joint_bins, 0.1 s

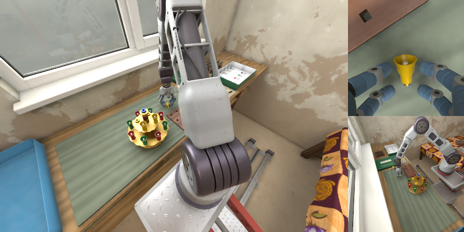R joints 28 45 106 0 29 -88, 754 -258 37, -1 0 -100, 50 87 0, 36, tips 19 -26 146, 18 25 146, -18 24 146, -18 -24 146. Torso joints 430. Base. Head -43 49. Camera 260 137 617, 48 -45 -76, -68 -73 0

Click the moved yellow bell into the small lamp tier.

127 119 143 126 106 130 72 128 128 128 128 128 128 128 128 128 128 128 128 128 128 128 128 128 128
